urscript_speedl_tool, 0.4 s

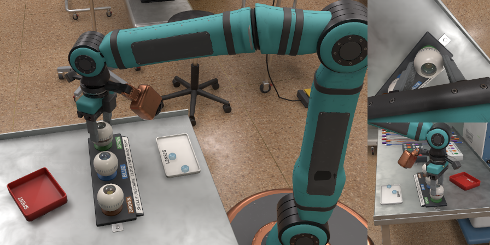R -205 732 868, 0 100 0, 38 0 93, 56. Camera 1655, 1 63 78, 100 -1 0

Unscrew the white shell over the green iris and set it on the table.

speedl(in_tool([-0.001, 0.001, -0.009, 0.01, -0.01, 0.00]), a=5)
rq_move(147)
